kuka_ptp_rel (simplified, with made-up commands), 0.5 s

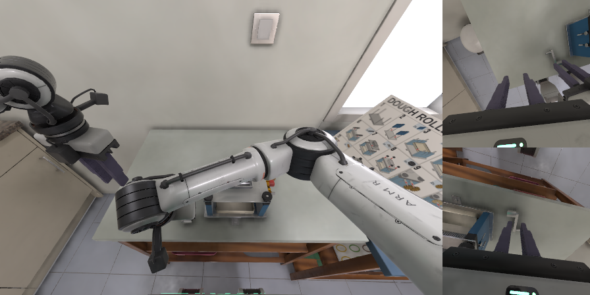R joints 77 -11 -95 101 60 -95 -72, 325 127 60, 31 2 -95, -7 100 0, 22. L joints 112 68 -104 123 -79 91 -137, 370 290 177, 0 0 -100, -19 -98 0, 37. Torso joints 355. Base. Head 0 46. Camera 150 0 526, 70 0 -72, 0 -100 0

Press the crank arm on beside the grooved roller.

R: PTP_REL {A1 -2.98, A2 0.52, A3 -4.15, A4 -4.07, A5 -3.59, A6 4.66, A7 -1.45}
L: PTP_REL {A1 0.01, A2 0.03, A3 0.00, A4 0.05, A5 -0.01, A6 0.00, A7 0.02}
